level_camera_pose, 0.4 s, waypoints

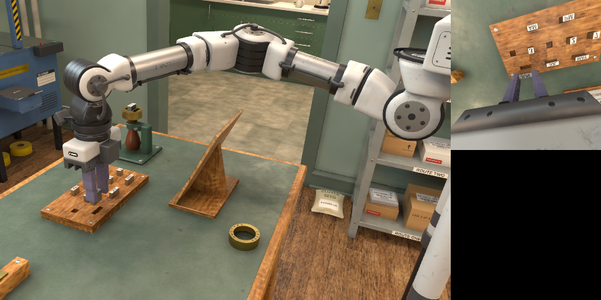R -218 433 655, 0 100 -1, 33 0 94, 25. Base. Camera 497, 3 44 90, 100 -8 0
R446608414500600499533500594025 B500500500

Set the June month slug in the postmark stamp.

R446587426500600499533500594000
